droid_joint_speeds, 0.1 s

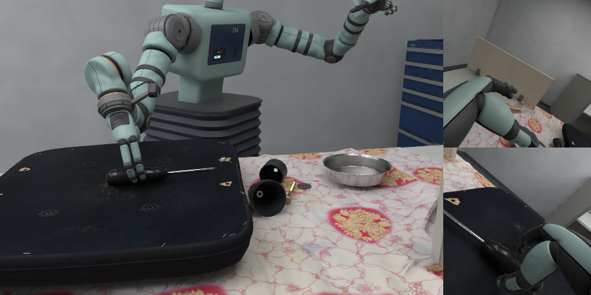R joints 20 40 53 90 65 -108 39, 420 -652 104, 13 15 -98, 75 -66 0, 50, tips 13 8 105, 18 70 105, 3 71 105. L joints 63 46 -14 101 -114 66 -129, 575 72 387, -12 -95 -29, -99 12 2, 81, tips 13 10 103, 18 -89 104, 3 -89 105. Torso joints 185. Camera 983 -1083 354, -61 73 -29, 77 63 -4

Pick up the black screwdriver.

[0.04, -0.05, 0.73, -0.75, 1.19, 0.17, -0.21, 0.38, 0.000, 0.000, 0.000, 0.000, 0.000, 0.000, 0.000, 0.000, 0.000, 0.00, 0.00, 0.00, 0.00, 0.00, 0.00, 0.00, 0.00, 0.000, 0.000, 0.000, 0.000, 0.000, 0.000, 0.000, 0.000, 0.000, 0.000]
